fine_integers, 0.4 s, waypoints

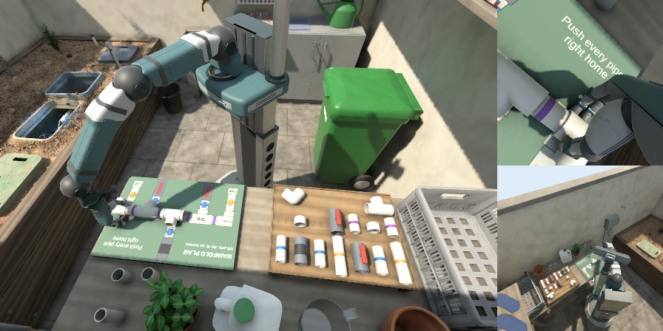R 655 49 927, -45 -39 -80, 60 52 -60, 35, tips 16 21 125, 24 71 126, 6 71 126. Base. Camera 537 697 1732, -39 -47 -79, -75 67 -2
65517,4920,92675,-11439,-25047,8373,3501,1589,2118,12465,2448,7105,12563,571,7133,12561,0,0,0

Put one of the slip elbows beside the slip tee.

65163,5132,92662,-11453,-25051,8369,2055,1700,3531,12190,2273,6324,12349,610,6562,12333,8,0,-7
